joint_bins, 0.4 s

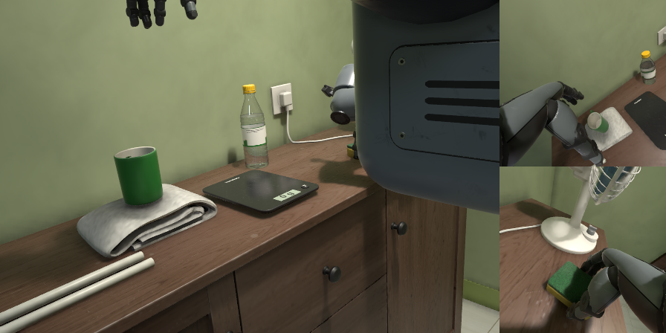R joints 22 49 -23 72 15 -86 118, 579 -569 25, 21 -5 -98, -22 -98 0, 63, tips 17 2 124, 27 82 125, 6 82 125, -16 80 121. L joints 100 38 -64 76 -110 87 -122, 604 -52 384, 0 0 -100, -100 0 0, 96, tips 17 13 122, 29 -106 123, 6 -107 125, -18 -107 121. Torso joints 664. Camera -27 343 342, 73 -61 -30, -66 -74 -11

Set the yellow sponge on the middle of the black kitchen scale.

125 140 132 158 136 113 119 141 128 131 128 127 124 127 128 124 127 129 121 128 128 128 128 128 128 128 128 255 128 128 128 128 128 128 128 128 128 128 128 128 128
